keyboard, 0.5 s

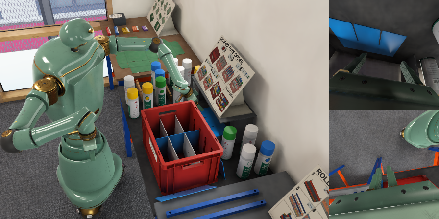R -295 965 849, 0 100 -1, -30 0 95, 16. L 215 1161 1445, 57 80 18, -29 -1 96, 96. Base. Camera 1264, 0 64 77, 100 -1 0

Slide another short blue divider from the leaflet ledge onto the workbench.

L> d43 f59 w13
